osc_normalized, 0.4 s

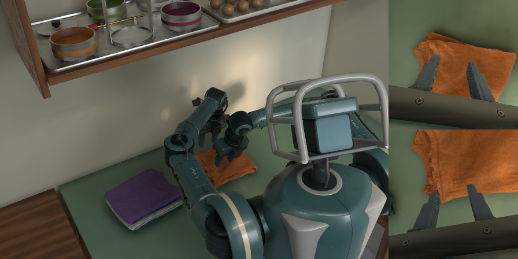R 487 25 94, 32 12 -94, 14 -99 -8, 44. L 609 34 95, 17 10 -98, 13 -99 -8, 44. Base. Camera -548 514 1075, 75 -28 -59, -38 -93 -4

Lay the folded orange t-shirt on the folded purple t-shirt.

[0.012, -0.127, -0.076, 0.079, 0.014, -0.001, 0.05, 0.013, -0.139, -0.071, 0.082, 0.006, 0.001, 0.04, 0.000, 0.000, 0.000]
